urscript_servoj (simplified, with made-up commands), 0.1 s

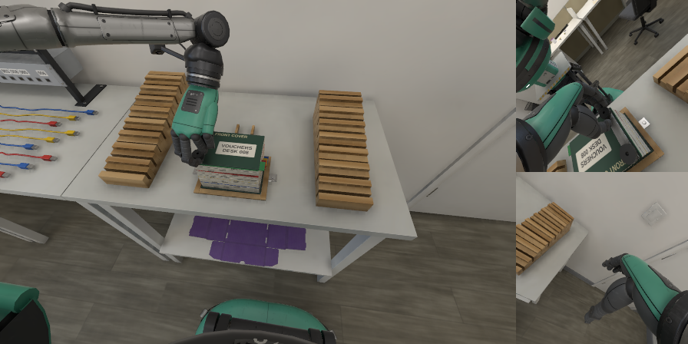R joints 116 105 -83 126 -93 76 -159, 405 -404 258, 1 1 -100, 100 0 1, 96, tips 15 -12 123, 21 106 124, 4 106 125, -13 107 122, -28 104 102. L joints 113 37 -112 90 125 -107 -141, 430 189 126, 0 1 -100, 98 -18 -1, 25, tips 16 -27 124, 24 -67 125, 6 -67 125, -10 -43 56, -22 -42 51. Torso joints 223. Base. Head 8 45. Camera 144 12 464, 59 10 -80, 14 -99 -2
right: servoj([2.0201, 1.8382, -1.4568, 2.1992, -1.6196, 1.3247, -2.7671])
right: rq_move(0)
right: set_thumb([0.015, -0.012, 0.123])
right: set_index([0.021, 0.106, 0.124])
right: set_middle([0.004, 0.106, 0.125])
right: set_ring([-0.013, 0.107, 0.122])
right: set_little([-0.028, 0.104, 0.102])
left: servoj([1.9704, 0.6474, -1.9621, 1.5645, 2.1730, -1.8589, -2.4527])
left: rq_move(188)
left: set_thumb([0.016, -0.027, 0.124])
left: set_index([0.024, -0.067, 0.125])
left: set_middle([0.006, -0.067, 0.125])
left: set_ring([-0.010, -0.043, 0.056])
left: set_little([-0.022, -0.042, 0.051])
set_torso([0.223])
set_base([0.000, 0.000, 0.0000])
set_head([0.1387, 0.7849])

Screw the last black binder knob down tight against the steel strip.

right: servoj([2.0205, 1.8378, -1.4560, 2.1987, -1.6193, 1.3260, -2.7670])
left: servoj([1.9773, 0.7562, -1.9725, 1.5666, 2.3093, -1.7019, -2.1216])
left: set_thumb([0.015, -0.027, 0.124])
left: set_index([0.023, -0.066, 0.125])
left: set_ring([-0.011, -0.043, 0.056])
left: set_little([-0.021, -0.042, 0.051])
set_head([0.1398, 0.7842])
